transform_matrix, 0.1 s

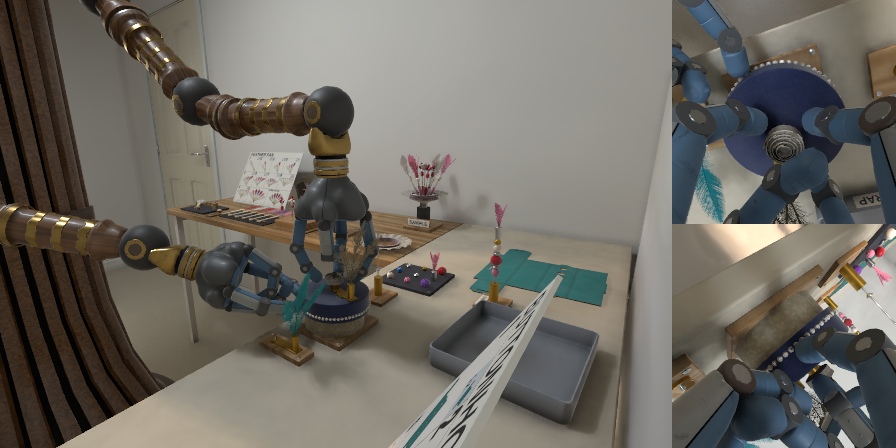R 760 115 62, 79 48 -37, 32 19 93, 0, tips 0 17 152, 28 0 179, 0 -24 112, -28 0 178. L 825 153 106, 0 0 -100, -31 95 0, 0, tips 0 35 179, 33 0 179, 0 24 133, -33 0 179. Base. Camera 1145 -372 356, -50 83 -25, 86 51 -3
right matrix: -0.518 0.320 0.793 0.760 0.855 0.195 0.480 0.115 -0.001 0.927 -0.375 0.062; gripper: 0.000; thumb: 0.000 0.017 0.152; index: 0.028 0.000 0.179; middle: 0.000 -0.024 0.112; ring: -0.028 0.000 0.178
left matrix: -0.951 -0.309 0.000 0.825 -0.309 0.951 0.004 0.153 -0.002 0.004 -1.000 0.106; gripper: 0.000; thumb: 0.000 0.035 0.179; index: 0.033 0.000 0.179; middle: 0.000 0.024 0.133; ring: -0.033 0.000 0.179
base: 0.000 0.000 0.000

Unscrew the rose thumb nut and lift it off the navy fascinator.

right matrix: -0.519 0.319 0.793 0.765 0.855 0.197 0.480 0.117 -0.003 0.927 -0.375 0.062; thumb: 0.000 0.019 0.149; index: 0.026 0.000 0.179; middle: 0.000 -0.026 0.113; ring: -0.027 0.000 0.179
left matrix: -0.951 -0.309 0.002 0.826 -0.309 0.951 0.004 0.152 -0.003 0.003 -1.000 0.103; thumb: 0.000 0.035 0.178
